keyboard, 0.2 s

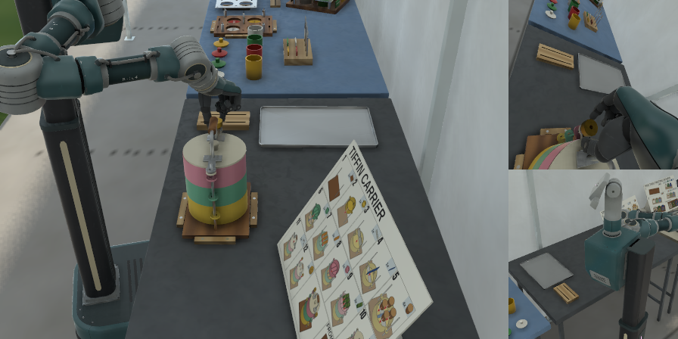R -96 667 1145, 0 100 0, 52 1 86, 19, tips 14 23 124, 16 70 125, 6 44 73, -9 40 65, -21 40 59. Base. Camera 867, -1 58 82, 100 1 0

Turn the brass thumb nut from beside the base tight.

> x5 thumb -12 5 0 index 12 -6 0
